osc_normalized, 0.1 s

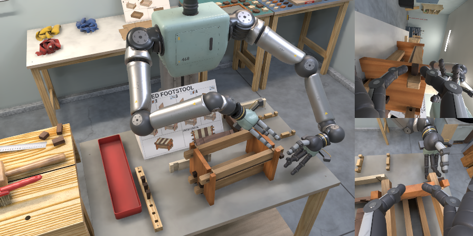R 470 162 1080, 12 73 -68, 99 -6 11, 30, tips 0 -25 146, 23 102 129, 0 23 146, -23 101 130. L 578 237 1000, 8 -99 -10, 2 -10 99, 23, tips 0 21 145, 23 -102 129, 0 -19 146, -23 -102 129. Base. Camera 1290 -478 1995, -72 24 -65, 34 94 -3

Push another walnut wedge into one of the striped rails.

[-0.101, -0.054, -0.047, 0.004, 0.032, 0.047, 0.50, 0.000, 0.000, 0.000, 0.000, 0.000, 0.000, 0.000, 0.000, 0.000, 0.000, 0.000, 0.000, -0.003, -0.003, 0.003, 0.000, 0.000, 0.000, 0.64, 0.000, 0.000, 0.000, 0.000, 0.000, 0.000, 0.000, 0.000, 0.000, 0.000, 0.000, 0.000, 0.000, 0.000, 0.000]
